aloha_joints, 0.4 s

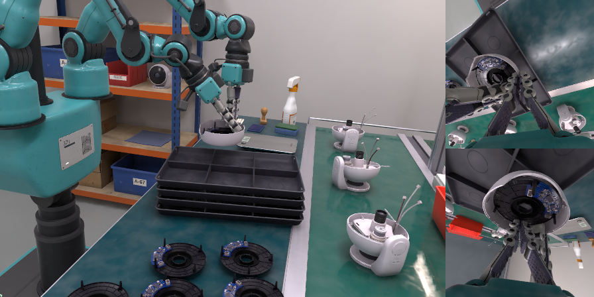R joints -11 28 146 15 53 -23, 610 -12 186, 54 31 -78, -50 87 0, 3. L joints -13 36 125 5 89 1, 592 29 187, -1 -9 -100, 21 97 -9, 1. Torso joints 147. Camera 805 -972 477, -21 91 -34, 97 25 5
[-0.221, 0.625, 2.183, 0.090, 1.556, 0.010, 0.01, -0.194, 0.482, 2.547, 0.254, 0.933, -0.410, 0.02, 0.147]

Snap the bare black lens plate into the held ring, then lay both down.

[-0.216, 0.620, 2.183, 0.101, 1.551, -0.003, 0.00, -0.195, 0.520, 2.590, 0.252, 0.935, -0.409, 0.00, 0.147]
